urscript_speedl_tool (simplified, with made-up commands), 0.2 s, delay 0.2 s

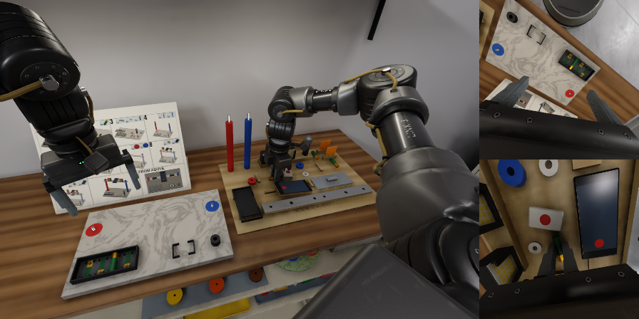R 130 545 575, 1 100 1, 30 0 -95, 14. L -277 341 303, 0 100 0, -81 0 -59, 110. Base. Head -36 39. Camera 566, 0 63 78, 100 0 0

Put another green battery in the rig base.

right: speedl(in_tool([0.001, -0.001, -0.020, 0.00, 0.00, 0.00]), a=5)
right: rq_move(255)
left: speedl(in_tool([0.000, 0.000, 0.000, 0.00, 0.00, 0.00]), a=5)
left: rq_move(0)
set_base([0.000, 0.000, 0.00])
set_head([0.00, 0.00])
